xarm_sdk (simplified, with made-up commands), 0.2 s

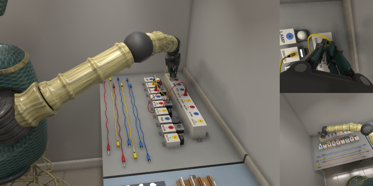R 964 169 108, 27 28 -92, 75 -66 2, 12. Base. Camera 175 -1055 810, 36 78 -51, 91 -42 1
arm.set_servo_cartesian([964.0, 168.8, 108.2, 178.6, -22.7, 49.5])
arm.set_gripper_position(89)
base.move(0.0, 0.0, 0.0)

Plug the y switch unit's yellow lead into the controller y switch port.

arm.set_servo_cartesian([964.2, 168.7, 107.9, 178.6, -22.7, 49.5])
arm.set_gripper_position(182)
base.move(0.1, 0.0, 0.0)
